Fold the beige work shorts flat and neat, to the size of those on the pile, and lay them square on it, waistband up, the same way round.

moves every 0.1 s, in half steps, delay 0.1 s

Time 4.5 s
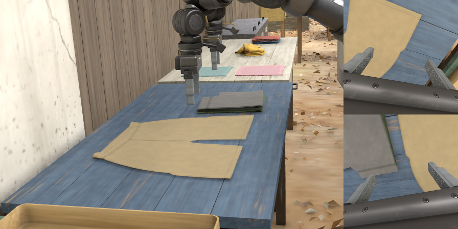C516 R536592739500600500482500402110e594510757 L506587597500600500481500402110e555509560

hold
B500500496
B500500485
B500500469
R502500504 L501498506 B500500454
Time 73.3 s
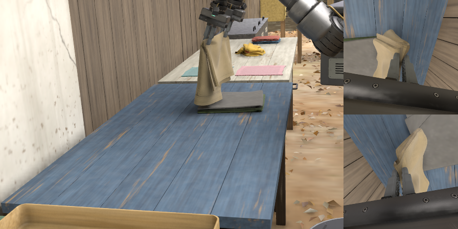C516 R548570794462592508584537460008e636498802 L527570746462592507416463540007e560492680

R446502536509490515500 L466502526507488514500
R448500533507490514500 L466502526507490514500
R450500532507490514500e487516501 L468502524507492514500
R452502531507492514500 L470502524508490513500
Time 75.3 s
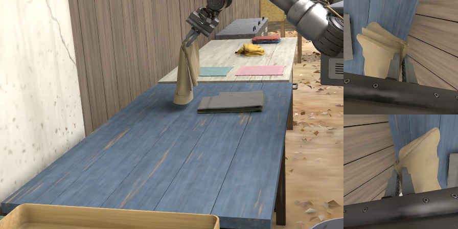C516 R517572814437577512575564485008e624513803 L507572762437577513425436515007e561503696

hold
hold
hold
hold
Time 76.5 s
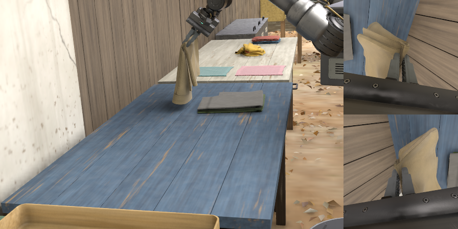C516 R517572814437577513575564485008e624513803 L507572762437577513425436515007e561503696

hold
hold
hold
hold
R500508500 L501508498
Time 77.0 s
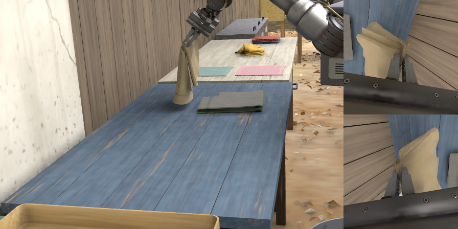C516 R517572814437577513575564485008e624513803 L507572762437577513425436515007e561503696

R500516500 L499516497e501504506
R499522502 L498522499
R499524502 L500522500
R502526501 L500526500
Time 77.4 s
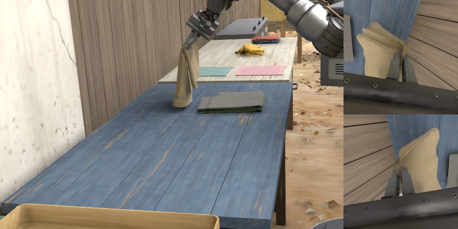C516 R517575814437577513575564485008e624515803 L507575762437577513425436515007e561504696

R503528499 L501528498
R503530499 L502530497
R506532499 L507532497
R513532499 L511532498
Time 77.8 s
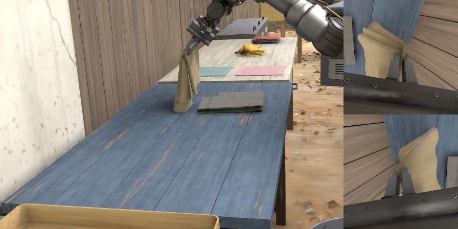C516 R517581814437577513575564485008e623518805 L507581762437577513425436515007e559506697

R518532498 L517532496
R524530496 L522532495
R527530496 L528530494
R531528496499500497500 L532528492499500497500
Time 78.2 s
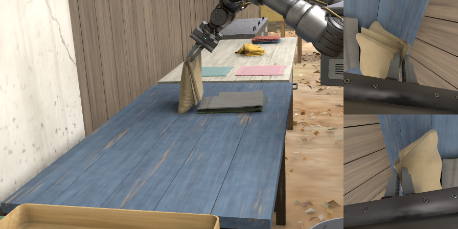C516 R521588813437577513575564485008e625520809 L511588761437577513425436515007e558509698

R535526494 L536526492
R538522493499500497500 L538522493499498497500e507498507
R540520493 L540520493499498497500e509496508
R542516494499500497500 L541516491
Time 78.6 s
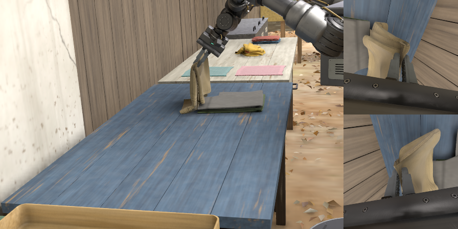C516 R528593812438578512576563485008e629520813 L518593760438578512424437515007e558510698

R543516492e523504527 L541514491499500497500
R543516492e523506527 L541516491
R542518494501500498500e522506524 L541516491
R539516495500500496500 L540516493498500499500
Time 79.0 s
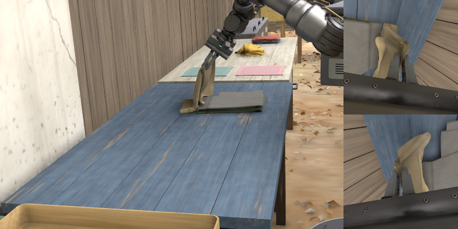C516 R536597810439578512577562485008e634521819 L526597758440579512423438515007e559510700

R538516493 L539516492499500497500
R536516492 L536518492
R535516494 L536518492
R534516496499500497500 L533516493499500497500
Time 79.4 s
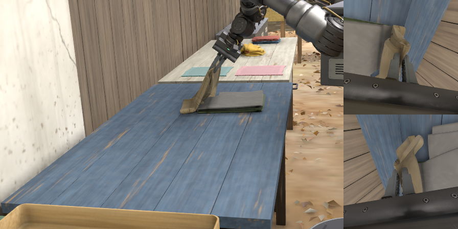C516 R544600809441580512578561485008e638521822 L534600757441580512422439515007e560510701

R532516495 L530514494
R529516495499500497500 L528516494
R525516495 L526516493499498497500
R524516496500500496500 L525516495
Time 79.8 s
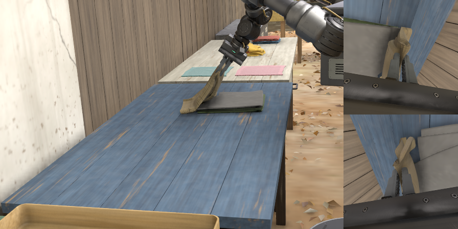C516 R550604808442581511579559484008e641522825 L540604756442580512421440516007e561511703

R524514496 L524514496499500497500
R521512497 L519512496
R517510496501500498500e503496502 L518510495499500497500e507498507
R511506498e499494497
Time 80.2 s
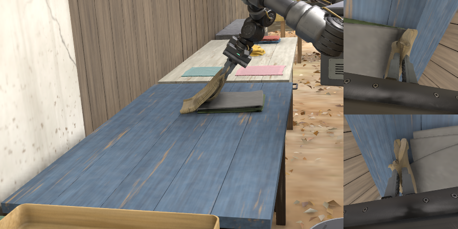C516 R555607807443582511580558484007e643522826 L545607755443582511420442516007e562512706

L504502498
L501500498
hold
R500500500
hold
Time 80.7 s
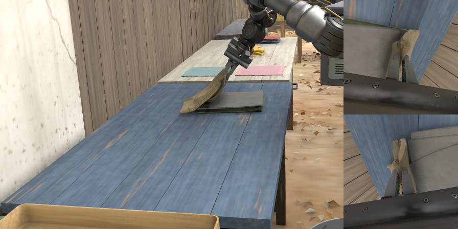C516 R555607807444582511580558484007e643522826 L545607755444582511420443516007e563512706

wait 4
R507502500 L508502498
R516504498 L515504495
R521506497499500497500 L522508495
R524508496 L524508496498500499500
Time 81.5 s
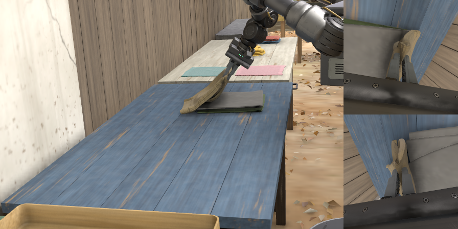C516 R557608806444582511580557484007e643522827 L547608754444582511420443516007e563512706

R527510496 L525512495
R527514496 L526512493
R529514495 L530514494501500498500
R532516495 L532516495
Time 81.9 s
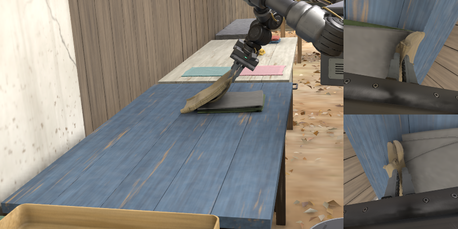C516 R562611805444582511581557484007e645523828 L552611753444582511419443516007e565513709

R532518495499500497500 L532518495
R533520493 L533518493499498497500
R532522495 L533520493
R533524493501500498500e507506507 L533524493499500497500
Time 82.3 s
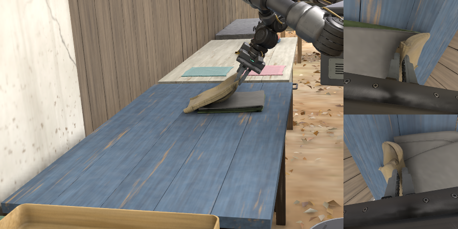C516 R569614804445583511582556484007e647524830 L558614752445583511418444516007e567516712

R532524495 L533526493
R532524495499500497500e508520513 L530526494
R529526495e511534519 L530526494499500497500
R529528495499500497500e510532518 L529526495
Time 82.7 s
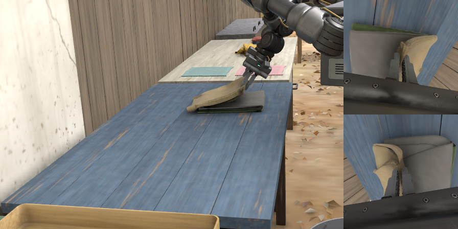C516 R575620803446584511582555484007e649527832 L565620751446584511418445516007e570519716

R527528496 L528526494
R525526495 L523526494
R522524495499500497500 L523526494499500497500
R521524497 L522524495
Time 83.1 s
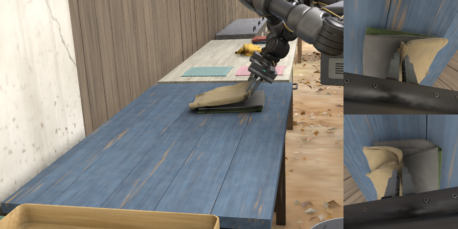C516 R580625802447584511583554484007e650533835 L570625750447584511418446516007e572523720

R518522498499500497500 L519522496499500497500
R517522496 L517520496499500497500
R514518497501500498500 L512518496499498497500e507508507
R511516498 L509516497
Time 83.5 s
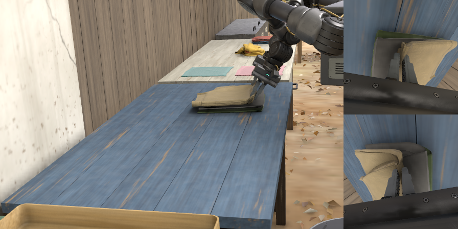C516 R584630801449585510584552483007e651536836 L574630749449585510417448517007e573527722

R507508500501500498500 L507508497
hold
R503500499 L503500499
hold
hold
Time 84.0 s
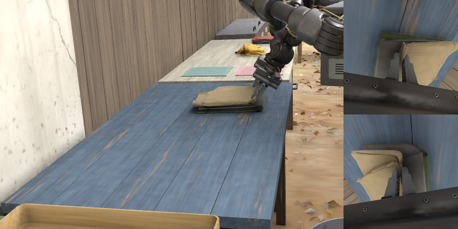C516 R585631801449585510584552484007e651537837 L575631749449585510416448516007e575528723

R500500500
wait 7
R503502499499500497500 L503502499499500497500
R506502499 L506504499
R508504498499500497500 L509504497499500497500
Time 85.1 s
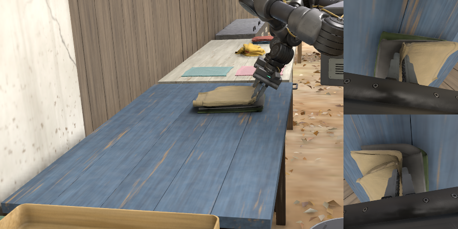C516 R585632801450586510584551483007e651537837 L575632749449586510416448516007e575528723

R511506498499500497500 L512506496499500497500
R513506499 L514506497499500494500
R514508500500500496500 L514508497
R516508498499500494500 L514508497499500494500
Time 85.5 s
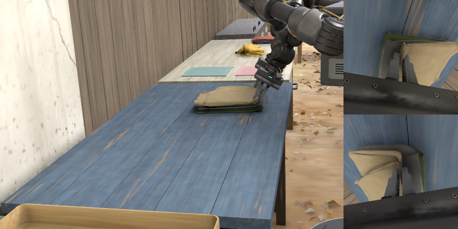C516 R587632801450586510585551483008e651538837 L577632749451586510415450516008e575529723

R516510498500500493500 L514510497497500493500
R516510498500500493500 L514510497498500492500
R514510500500500493500 L514510497
R513510499498500492500 L512510496497502493500
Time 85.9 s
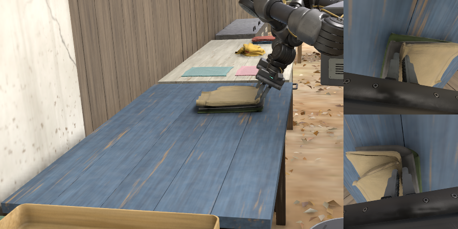C516 R589633800452587510586549483008e651538837 L578633748452587509414451516008e574529724

R513510499 L514510497497502493500
R510510499e495496497
Re495496497
hold
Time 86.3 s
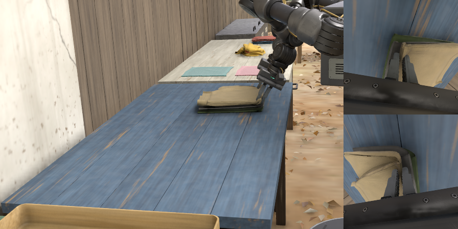C516 R590633800454588509586547482009e651537837 L580634748453588510414452517008e574530724

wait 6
R504502500 L506502499
R504498500500498496510 L506496499499500494510
R507498500500498496508 L508496498499500494508
R512498500499500497518 L511498498499500494518
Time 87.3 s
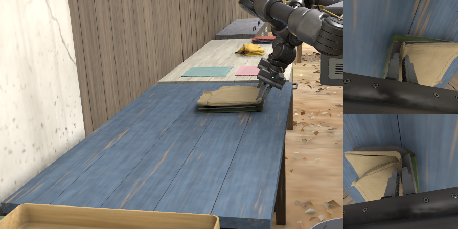C516 R590633800454588509587547483008e651536836 L580633748454588509414453517008e574529723

R510494499499500497500 L514496497
R511492498499500494518 L514492497498500496517
R512492496499500494500 L514492497499500494500
R514492497499500494514 L514492497499500494510
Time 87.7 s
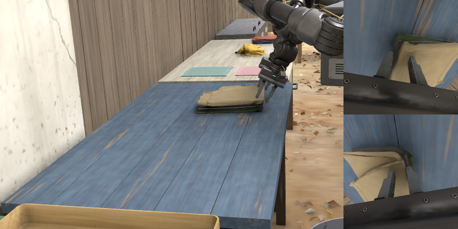C516 R592632800456590509588544483032e652535836 L582632748456589509412455517036e574528723

R514492497499500494500 L512492496499500494500
R514490497499500494506 L514492497499500494506
R514488497500500493500 L514490497500500493500
R514484497498500492500 L514484497498500492500
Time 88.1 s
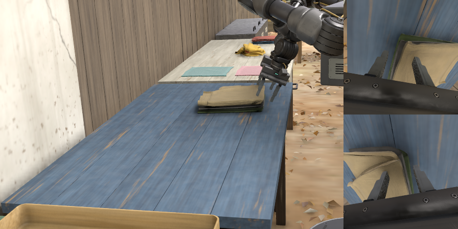C516 R595630799460591508589541482052e652532836 L585630747460591508411459518052e573527722

R514474497498500489500 L511474498498500489500
R514464497497500486500 L513464499497500486500
R511450498498500482500 L511450498498498482500
R507440497498500477503e500438474 L508440498495500478503
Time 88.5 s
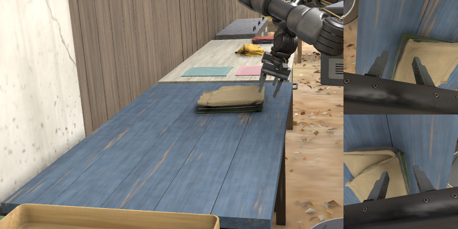C516 R598625799467594506592534482052e653527835 L588625747467594506408466518052e570523718

R501432498496500476500e499434468 L501432498496500476500
R497428498495500475500 L497428501495500475500
R493426500495500478500 L493426500496500476500e468458439
R489430502497500479500 L489430502497500479500e477462444
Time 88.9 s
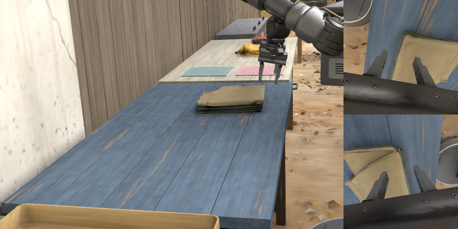C516 R599612798482598504597518481055e654514829 L588612746482598503403482519055e562515707

R485434505498500482500 L483434504498500482500
R482440502496500483500 L482442502498500484500
R482454502497500486500 L483454501496500488500
R484464502499500490500 L486464503497500491500
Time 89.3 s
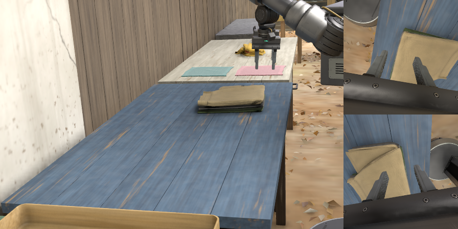C516 R596598799495600501598505481055e652506823 L586598747495600501402495519055e558508697

R492482502499500494500 L493482503499500494500
L497494501
hold
hold
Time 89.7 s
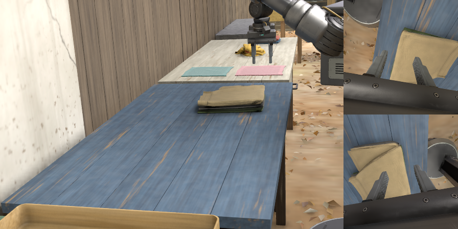C516 R594593799500600500598500481055e650504820 L584594747500600500402500519055e557506694

hold
hold
L500500500
hold
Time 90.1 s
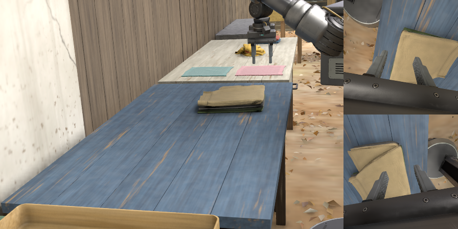C516 R594594799500600500598500481055e650504820 L584594747500600500402500519055e557506694

hold
hold
hold
hold
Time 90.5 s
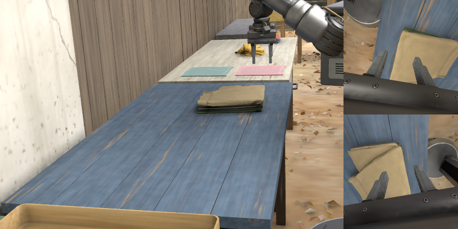C516 R594594799500600500598500481055e650504820 L584594747500600500402500519055e557506694

done
